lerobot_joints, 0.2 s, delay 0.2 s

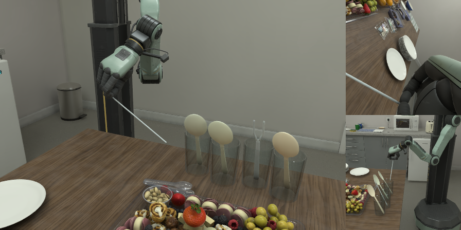R joints 73 21 114 -36 -98 2, 116 -559 196, -41 -2 -91, -16 -98 10, 0, tips 23 47 128, 26 62 131, 8 54 76, -14 51 68. Torso joints 593. Camera 527 -1406 490, -21 91 -36, 97 23 1
{"j1.pos": 72.8, "j2.pos": 20.5, "j3.pos": 113.7, "j4.pos": -36.4, "j5.pos": -97.9, "j6.pos": 2.2, "grip.pos": 0, "thumb_x.pos": 22.5, "thumb_y.pos": 46.9, "thumb_z.pos": 128.4, "index_x.pos": 25.5, "index_y.pos": 62.4, "index_z.pos": 130.7, "middle_x.pos": 8.1, "middle_y.pos": 53.8, "middle_z.pos": 76.1, "ring_x.pos": -13.6, "ring_y.pos": 51.4, "ring_z.pos": 67.6, "t1.pos": 593.3}

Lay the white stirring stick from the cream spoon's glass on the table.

{"j1.pos": 75.7, "j2.pos": 17.9, "j3.pos": 107.8, "j4.pos": -37.8, "j5.pos": -99.5, "j6.pos": 18.0, "grip.pos": 0, "thumb_x.pos": 23.3, "thumb_y.pos": 52.8, "thumb_z.pos": 125.4, "index_x.pos": 26.4, "index_y.pos": 55.9, "index_z.pos": 126.5, "middle_x.pos": 8.1, "middle_y.pos": 53.8, "middle_z.pos": 76.0, "ring_x.pos": -13.5, "ring_y.pos": 50.5, "ring_z.pos": 68.1, "t1.pos": 593.2}
